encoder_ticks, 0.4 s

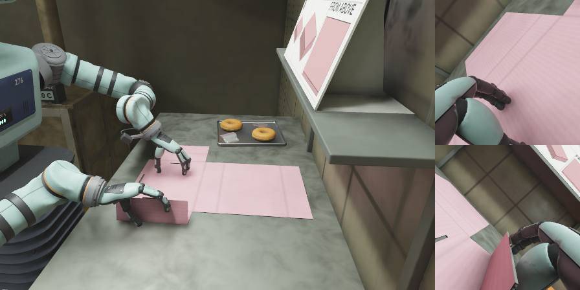R joints 31 54 -40 129 11 -75 91, 519 -184 885, 57 6 -82, 82 7 57, 67, tips 12 -1 105, 19 78 105, 3 79 105. L joints 67 36 -59 110 68 -112 113, 509 46 864, 0 0 -100, -100 1 0, 62, tips 12 -3 105, 18 -77 106, 4 -77 105. Torso joints 205. Base. Camera 718 -738 1327, -8 90 -43, 100 9 0
2402,2660,1591,3516,2178,1190,3084,67,12,-1,105,19,78,105,3,79,105,2809,2458,1375,3303,2822,775,3337,62,12,-3,105,18,-77,106,4,-77,105,205,0,0,2048

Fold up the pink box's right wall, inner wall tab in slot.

2416,2623,1588,3517,2201,1113,3096,67,13,-1,104,18,78,105,3,80,105,2802,2457,1369,3299,2809,784,3334,66,13,-1,105,18,-78,106,4,-79,105,205,0,0,2048
